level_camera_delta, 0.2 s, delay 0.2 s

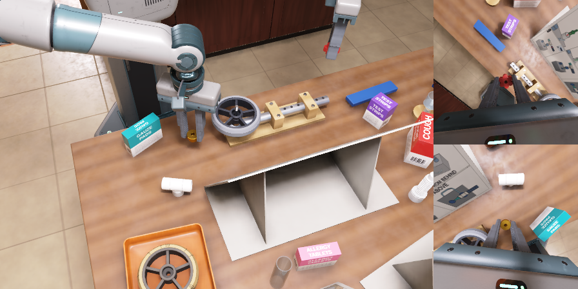R -60 728 575, 0 100 0, -95 0 30, 29. L 287 623 761, 0 100 0, -25 0 -97, 35. Camera 806, 0 80 60, 100 0 0

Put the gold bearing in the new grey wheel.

R523412513500500500490 L500500500500500500490
